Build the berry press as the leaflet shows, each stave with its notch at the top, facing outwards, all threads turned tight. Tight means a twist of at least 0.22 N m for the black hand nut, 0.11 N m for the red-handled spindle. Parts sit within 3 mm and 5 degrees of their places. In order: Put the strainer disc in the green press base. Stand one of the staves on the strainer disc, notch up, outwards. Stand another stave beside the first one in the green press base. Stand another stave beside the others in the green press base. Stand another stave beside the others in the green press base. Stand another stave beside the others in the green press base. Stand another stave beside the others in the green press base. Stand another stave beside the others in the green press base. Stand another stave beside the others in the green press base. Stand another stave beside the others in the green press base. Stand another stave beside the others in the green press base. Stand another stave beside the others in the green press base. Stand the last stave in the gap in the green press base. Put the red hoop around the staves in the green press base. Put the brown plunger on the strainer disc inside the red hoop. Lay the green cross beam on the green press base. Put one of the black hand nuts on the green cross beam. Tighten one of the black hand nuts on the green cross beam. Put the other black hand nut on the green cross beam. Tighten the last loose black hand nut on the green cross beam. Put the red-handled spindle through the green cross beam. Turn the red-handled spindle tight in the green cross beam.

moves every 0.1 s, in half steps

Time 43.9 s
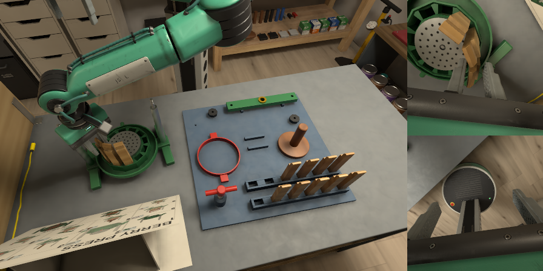C555 R404590417500600500405500531110e318547450 L423636334500600499436499423026e509560368

L506446500
L508432500e510466499
L530434496e527460496
L561452490500496500500
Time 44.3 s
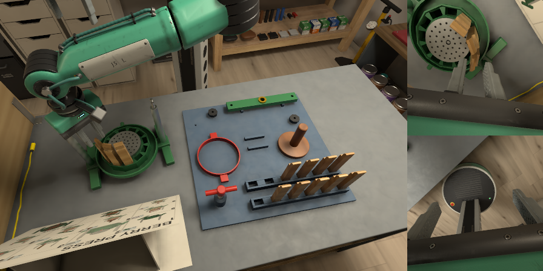C555 R404590417500600500405500531110e318547450 L426623334500600499436499423026e513552367

L593470479500488500508
L617480472501480501500
L628490472501474501500e602490508
L633496471500470500500
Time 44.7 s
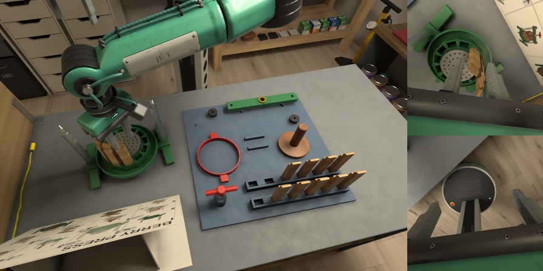C555 R404590416500600500405500531110e318547450 L449619328499600499447499415034e534549367

L628498472501470499500
L628502472501468499500
L627504471501468499500e584502526
L627506471500470500500e575502526
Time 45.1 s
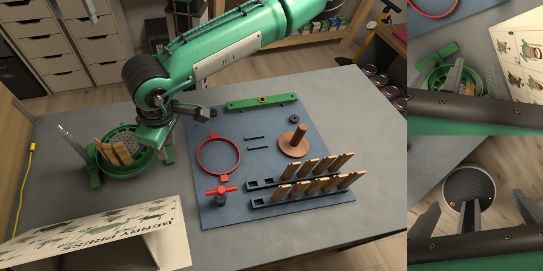C555 R404590416500600500405500531110e318547450 L477619321500600500469499405034e555550372

L628508472500470500500e574504530
L630512473501468499500e564506529
L628510472501468499500e560508531
L627512471499468499500e553510529
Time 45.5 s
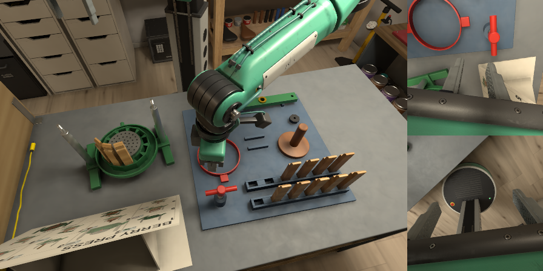C555 R404590416500600500405500531110e318547450 L505622314500600500492500400034e571550380

L627514471499470499500e547510526
L626516472500470500500e538510524
L621516473500474500500e530508518
L610518476501482499500
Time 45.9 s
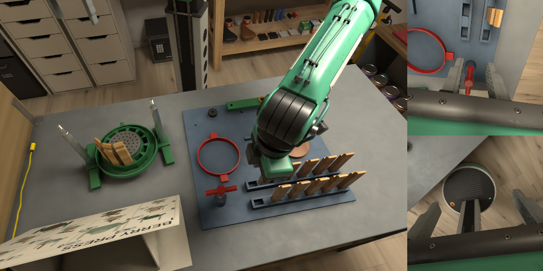C555 R404590416500600500405500531110e318547450 L532626308499600500514500401034e581552386

L586516481499490499500
L556516488499496499500
L530510496
L510502499
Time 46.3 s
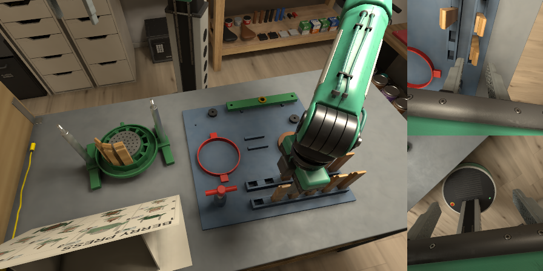C555 R404590416500600500405500531110e318547450 L546630304500600500518500402034e583554388

hold
hold
L500514506
L501530504
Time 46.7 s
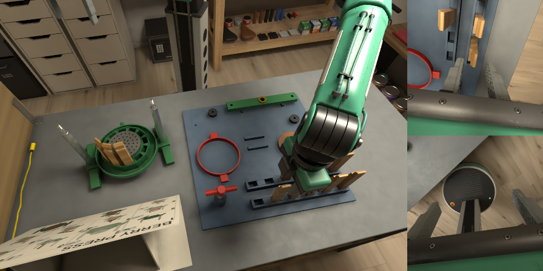C555 R404590416500600500405500531110e318547450 L546631304500600500518500402034e583555388

L501534504
L500524503
L500512503
hold
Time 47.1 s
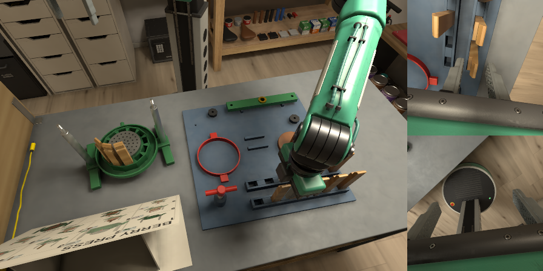C555 R404590416500600500405500531110e318547450 L547637304500600500518500402034e583557388

hold
L499498504500500500466
hold
hold
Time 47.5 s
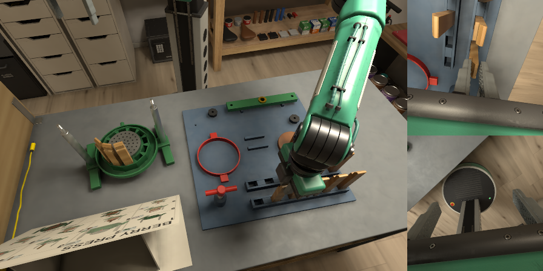C555 R404590416500600500405500531110e318547450 L547637304500600500518500402008e583557388

hold
hold
hold
L499474501
L497450503e501476501
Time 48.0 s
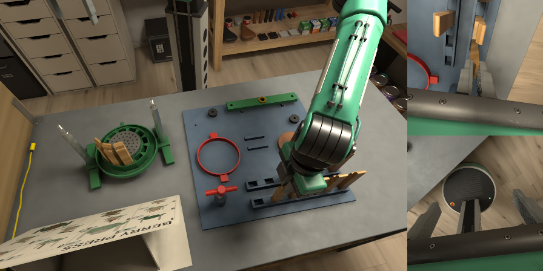C555 R404590416500600500405500531110e318547450 L547634304500600500518500402008e583557388

L489424506
L476410510
L442408519500492500500
L410418526500482500500
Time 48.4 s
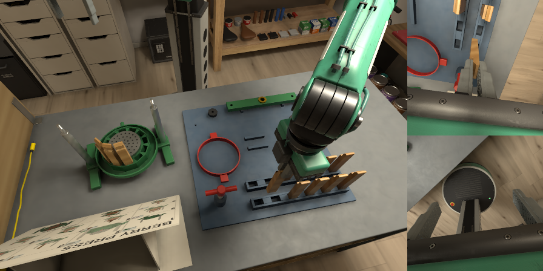C555 R404590417500600500405500531110e318547450 L538616307500600500522500403008e584550389

L387430532500466500500e470468479
L379442535500450500500
L374450539501442499500
L373458541500440500500
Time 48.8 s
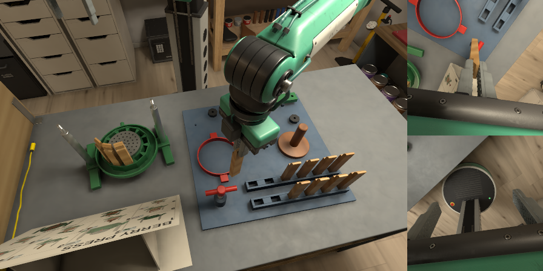C555 R404590416500600500405500531110e318547450 L512605314501600500556500417008e577544384

L372462539500438500500e437478464
L372466539501436501500e430476462
L369468539500436500500e423476464
L370472541500438500500e415480464
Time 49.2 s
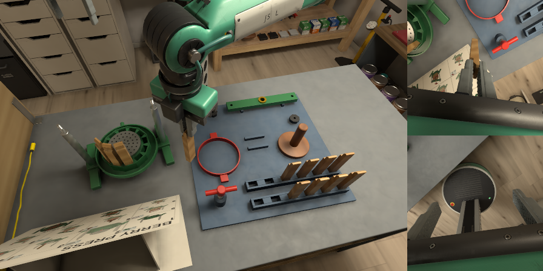C555 R404590416500600500405500531110e318547450 L484598322501600500587500451008e564539377

L367474541500438500500e409482467
L370478538500438500500e404484470
L369482539499438501500e399484474
L370484541499438501500e392486478
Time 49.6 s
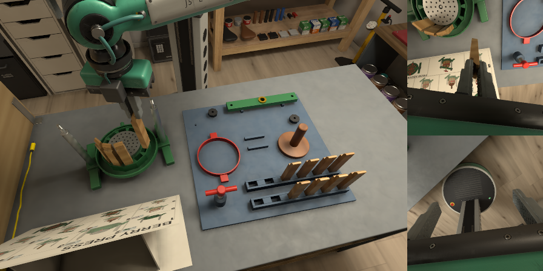C555 R404590416500600500405500531110e318547450 L456594331500600500600500495008e544535371

L367488541500438500500e388488485
L370492541500442500500e385492491
L380496536499458501500e391496497
L393498532499474501500
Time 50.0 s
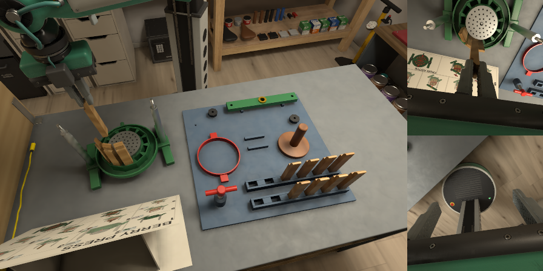C555 R404590417500600500405500531110e318547450 L428593339500600500595500531008e520532369

L424502523499488501500
L455504517
L480500509
hold
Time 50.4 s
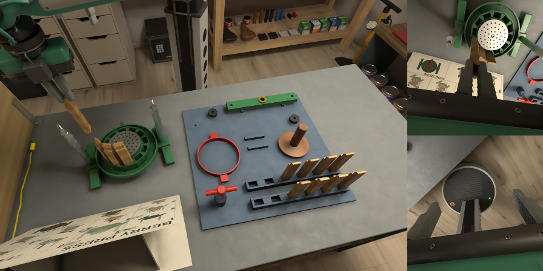C555 R404590417500600500405500531110e318547450 L419593341500600500594500535008e509533369

L504498501
hold
hold
hold
L504498501500498500500
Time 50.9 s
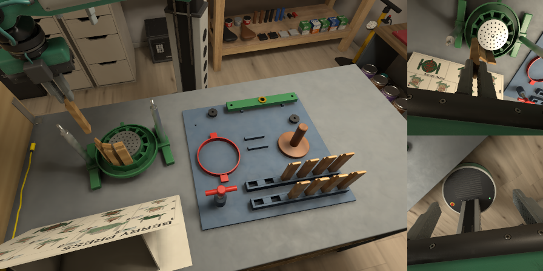C555 R404590417500600500405500531110e318547450 L419593341500600500594500535008e509533369

L507498501
L507498501500500500500
L504498501
hold
hold
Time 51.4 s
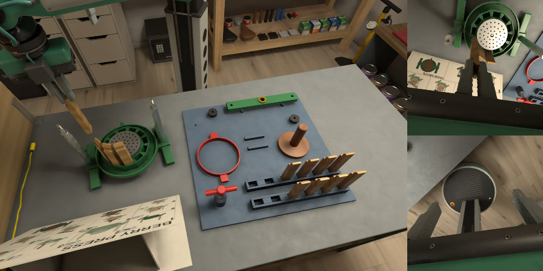C555 R404590417500600500405500531110e318547450 L420593341500600500594500535008e510533369

L501522504
L500546506
L500572506497500500500e489536494
L500584503e490538496
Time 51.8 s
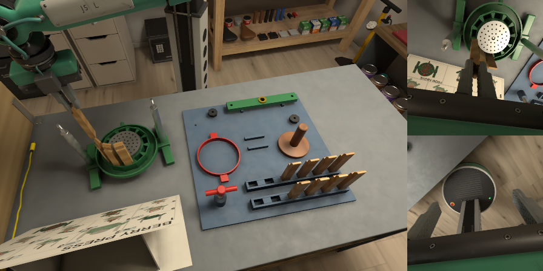C555 R404590417500600500405500531110e318547450 L419603342500600499594500535008e509538368

L501590504e490546496
L501584504e491548497
L501568504e490540499
L503548503e494530500
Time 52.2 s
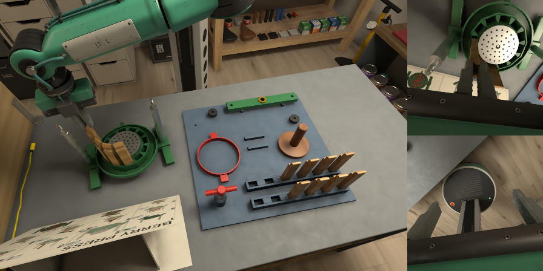C555 R404590416500600500405500531110e318547450 L419621342500600499594500535008e508546368

L503536503e492522500
L503532503
L501530501
L503528500
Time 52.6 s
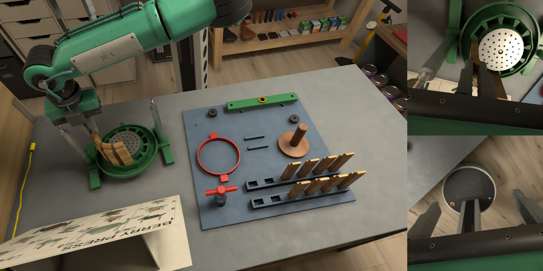C555 R404590417500600500405500531110e318547450 L419629342500600499594501535008e507550368

L504516501
L503504503
hold
hold
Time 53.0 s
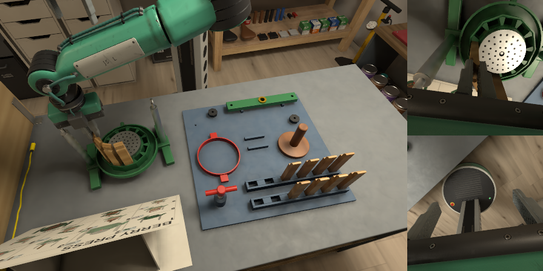C555 R404590417500600500405500531110e318547450 L419631342500600498594501535008e507552368

L501498501
hold
hold
hold
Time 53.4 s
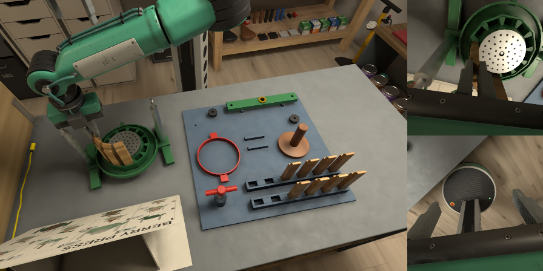C555 R404590417500600500405500531110e318547450 L419631342500600499594500535008e506552368

L503498503499500501518
hold
hold
hold
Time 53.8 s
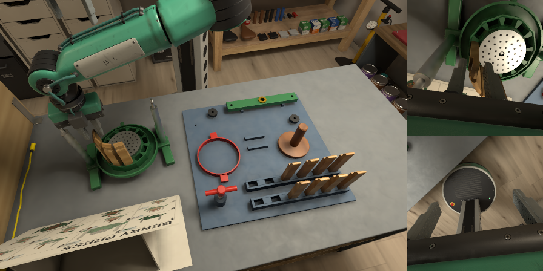C555 R404590417500600500405500531110e318547450 L419631342500600498594501535026e507552368

hold
L501482501
L503462500501500499500
L507442501
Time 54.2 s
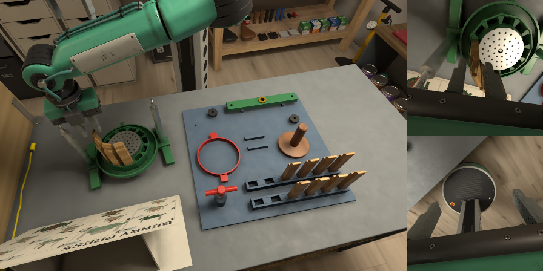C555 R404590417500600500405500531110e318547450 L419626342500600499594500535026e507550368

L513432501
L538440495500502500500e535468498
L571460491500508500508e562474497
L603478486501522501500e595486498
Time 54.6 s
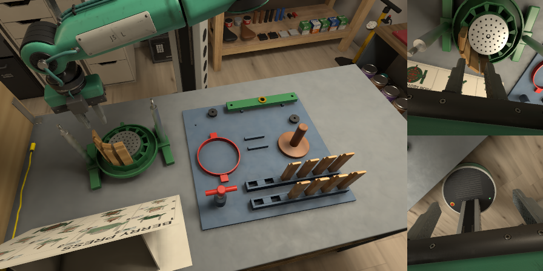C555 R403590417500600500405500531110e318547450 L429615340500600499595500530034e516543367

L621490485501536501500e608496502
L630496482500546500500e612498509
L631500483500554500500e609504515
L629504483501556499500e608510522
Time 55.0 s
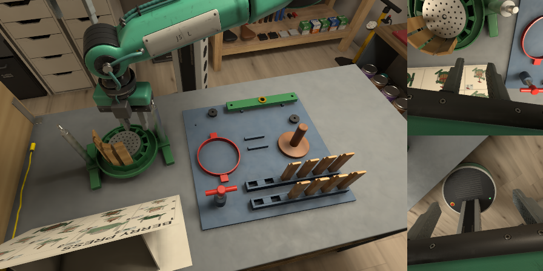C555 R404590416500600500405500531110e318547450 L457615336499600499600501495034e541542369

L629508483501556499500e602510527
L629508483501556499500e599512533
L631508483500556500500e595512537
L631512483500558500500e587510540
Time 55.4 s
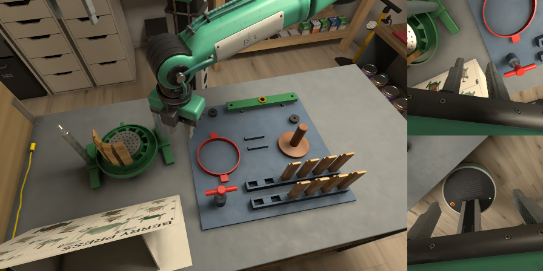C555 R404590416500600500405500531110e318547450 L486617332499600499589501454034e564544377

L629514483501558499500e581514543
L627514482501556499500e573514543
L627514482500556500500e570514546
L626516483500556500500e560510545
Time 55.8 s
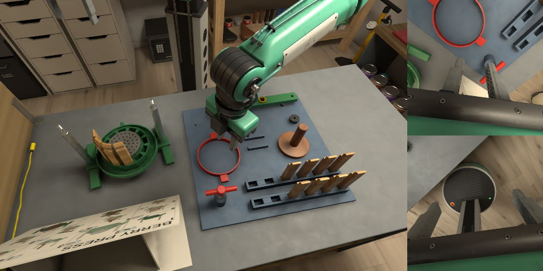C555 R404590416500600500405500531110e318547450 L514620327499600500562501422034e582547387

L627518485499556499500
L626520483499554499500
L624518482499552499500
L617522483500542500500
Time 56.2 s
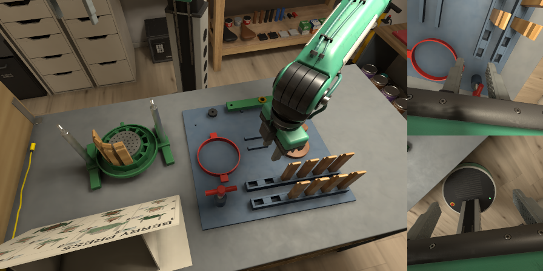C555 R404590416500600500405500531110e318547450 L541625323500600500528500404034e593550397

L603520486500528500500e521506524
L576518491499514499500
L545514494
L520508500
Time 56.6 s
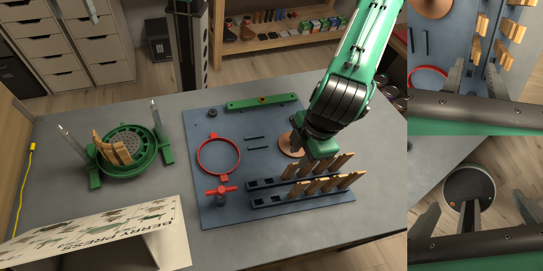C555 R404590416500600500405500531110e318547450 L556630321500600500519500402034e598551402

L504500501
hold
hold
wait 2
L496496504
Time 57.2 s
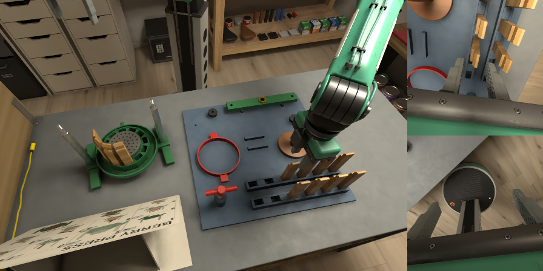C555 R404590416500600500405500531110e318547450 L556630321500600500519500402034e598552402

L494496503
hold
hold
L499500504
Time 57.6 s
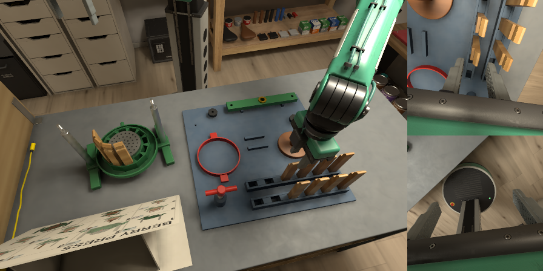C555 R404590416500600500405500531110e318547450 L556630320500600500519500402034e598552402

L501514504500502500500
L504532504
L503544503
L501546501
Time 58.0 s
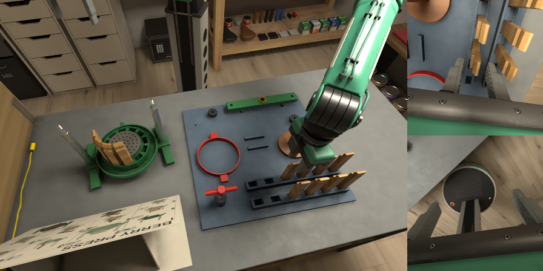C555 R404590416500600500405500531110e318547450 L556637321500600500518500402034e597553401

L500538503
L499526504
L499512504
hold
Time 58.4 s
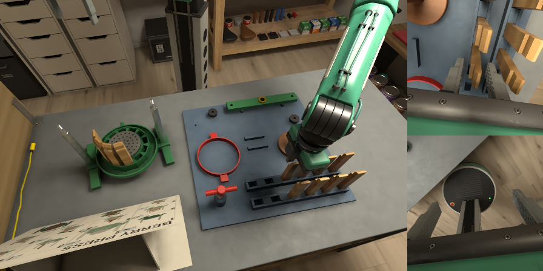C555 R404590416500600500405500531110e318547450 L556643321500600500518500402034e596556400

hold
L499496501500500500473
hold
hold
hold
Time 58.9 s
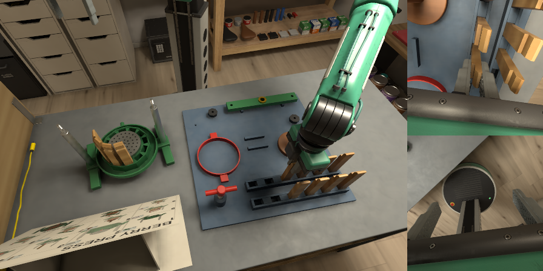C555 R404590416500600500405500531110e318547450 L556643321500600500518500402013e596556400

hold
hold
L499476504
L497454503e503482500
L490436504
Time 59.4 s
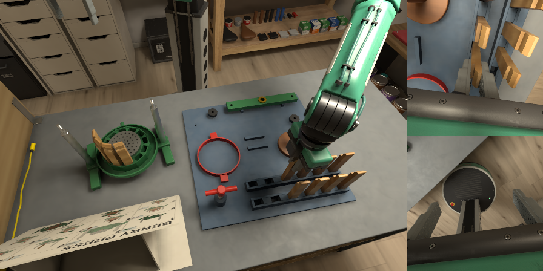C555 R404590416500600500405500531110e318547450 L556638321500600500518500402013e597554401

L479428507
L448432513500498500500
L414440519500494500500
L387450524501484499500e467480465
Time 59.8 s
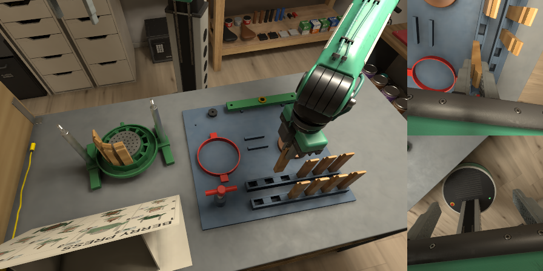C555 R404590417500600500405500531110e318547450 L546625323500600500520500402013e596550400

L376454527501474499500e459480457
L372456528500466500500e453480457
L376462529499462501500e447480454
L374464528500460500500
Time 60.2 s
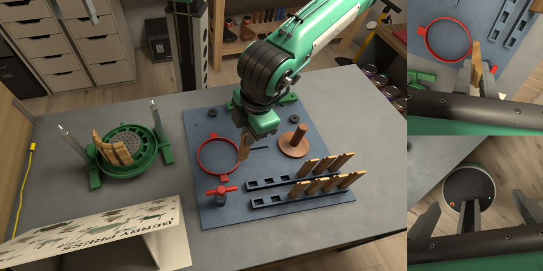C555 R404590417500600501405500531110e318548450 L519616328500600500542500409013e587546392

L372464528500460500500
L370470529500460500500
L370468529500458500500e416480448
L372470528500458500500e410476451
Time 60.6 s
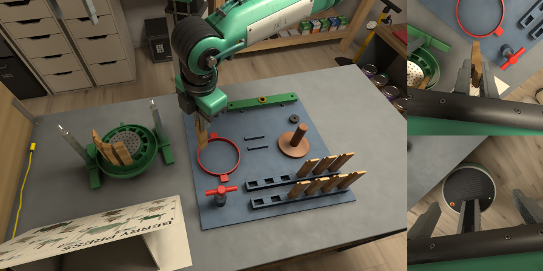C555 R404590416500600500405500531110e318547450 L491609334501600500567500426013e572542381

L372472528499460501500e406478456
L370474529499460501500
L372474528501460501500
L372476528501460501500e392486470
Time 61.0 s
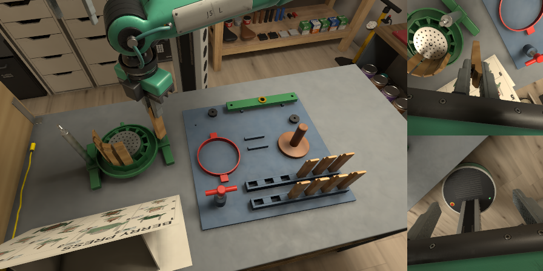C555 R404590417500600500405500531110e318547450 L463604340500600500586500449013e551538372

L372476528499460501500e384482476
L373478529497462500500e382486483
L373480529500464500500e381492490
L383484525500474500500e385496497
